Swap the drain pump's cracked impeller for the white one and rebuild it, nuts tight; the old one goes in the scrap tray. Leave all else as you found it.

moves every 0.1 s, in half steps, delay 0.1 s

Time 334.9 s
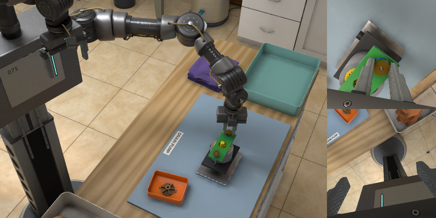C546 R428705489500600500427500431110e364639464 L561823527500600500600500495024e521726565

L498498501500514500500
L498498501500514500500
L498498501500514500500
L498498501500500500500
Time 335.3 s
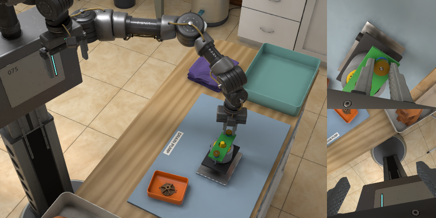C546 R427705489500600500427500431110e364639464 L561823527500600500599500487024e521726565

hold
hold
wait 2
L498498501500500500514
hold
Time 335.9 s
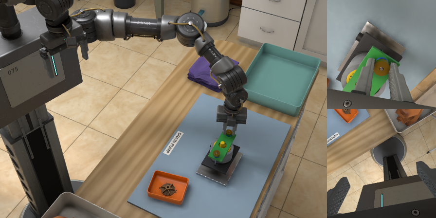C546 R428705489500600500427500431110e364639464 L561823527500600500599500488024e521726566

hold
hold
hold
L502496499500494500500
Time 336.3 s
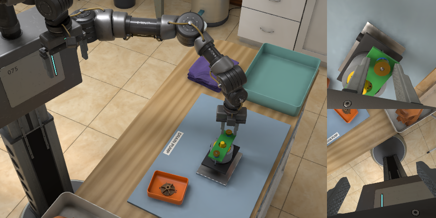C546 R427705490500600500427500431110e364639464 L561823527500600499599500488038e521726566

L502488499500486500500
L499472498500472500500
L498454501500456500503
L493450492500440500500
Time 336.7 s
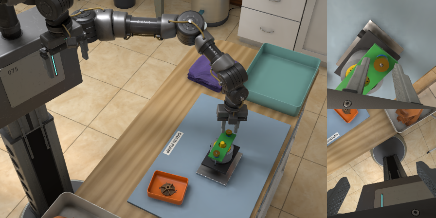C546 R428705489500600500427500431110e364639464 L561819527500600499600500503038e521725566

L488458481502428499500
L477476461502416501500
L470490444500404500500e497498470
L465498435500396500500e496494461
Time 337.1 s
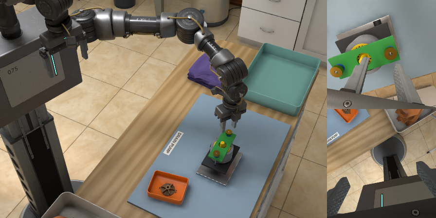C546 R427705490500600500427500431110e364639464 L558811521500600500584500555041e521723566

L464496431500394500500e494494454
L460496433500394500500e494496454
L464498436500398500500e495500456
L471510448500408500500e493502458
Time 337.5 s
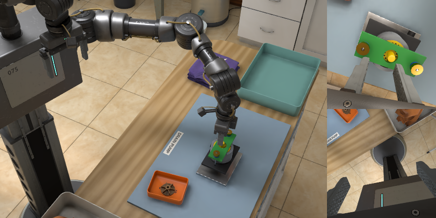C546 R427705489500600500427500431110e364639465 L550811507500600500524500597041e520722557

L480528462500420500500e496514468
L490542480500436500500
L495550491500452500500
L498544501500470500500
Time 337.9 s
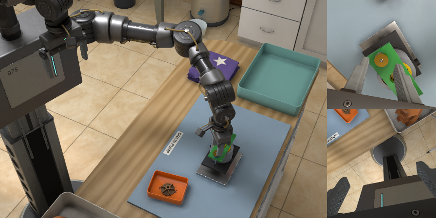C546 R427705489500600500427500431110e364639465 L547818500500600501468500595041e518727549

L499534503498486501479
L500518500498496501500
L500508500
hold
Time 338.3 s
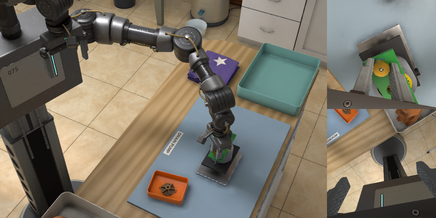C546 R427705490500600500427500431110e364639465 L547823500500600500462500593024e518730549

hold
hold
L500500500500524500490
L500500500500550500500
L500500500500564500500
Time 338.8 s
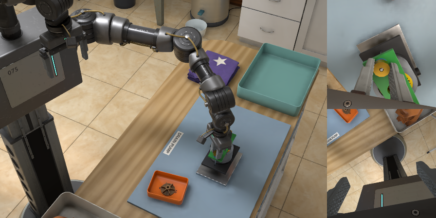C546 R427705489500600500427500431110e364639464 L547823500500600500467500594024e518730549

L500500500500564500500
L500500500500564500500
L500500500500562500500
L500500500500564500500
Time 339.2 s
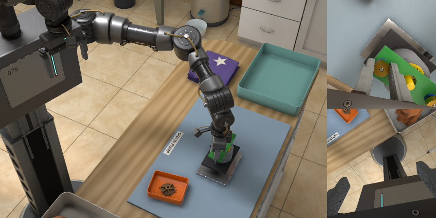C546 R427705489500600500427500431110e364639465 L547823500500600500512500599024e518728548

L500500500500564500500
L500502500500562500500
L500502500500560500500
L500502500500550500500
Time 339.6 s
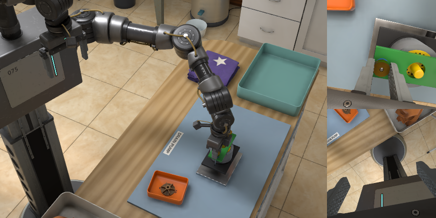C546 R427705489500600500427500431110e364639465 L547823500500600500554500584024e518726547

L500502500500538500500
L500500500500532500500
L500500500500530500500
L500500500500530500500e503508503
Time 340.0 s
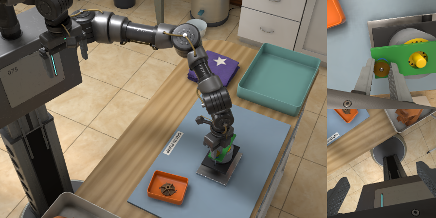C546 R427705489500600500427500431110e364639465 L547823500500600500577500564024e517724546

L500500500500528500500
L500500500500528500500
L500500500500530500500
L500500500500530500500
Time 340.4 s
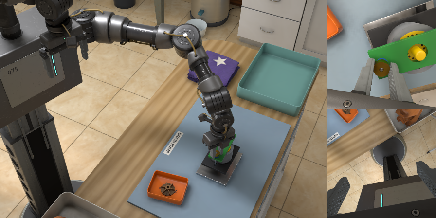C546 R427705489500600500427500431110e364639464 L547823500500600500589500545024e517725546

L500500500500530500500
L500500500500530500500e501506502
L500500500500530500500
L500500500500530500500
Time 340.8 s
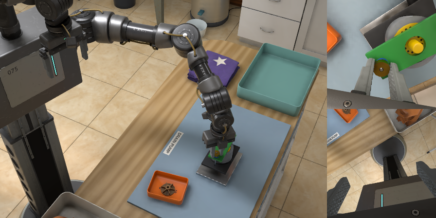C546 R427705489500600500427500431110e364639464 L547823500500600500597500525024e517725547

L500500500500528500500
L500500500500522500500
L500500500500516500500
L500500500500512500500
